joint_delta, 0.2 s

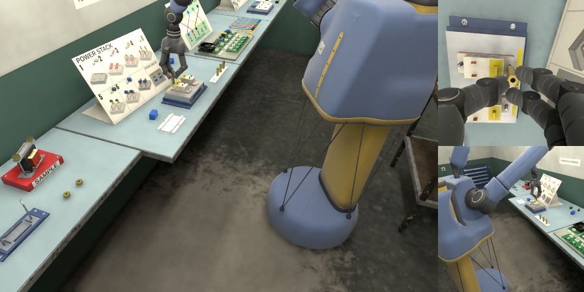R joints 128 23 -133 102 -57 24 -171, 806 -139 940, 7 -1 -100, 90 -42 7, 0, tips 0 -13 175, 15 14 178, -15 4 175. Torso joints 561. Base. Camera 752 1184 1579, -10 -77 -63, -99 11 3

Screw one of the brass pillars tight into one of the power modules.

R500500500500500500501500t500507497i500489496m500501500 B500500500
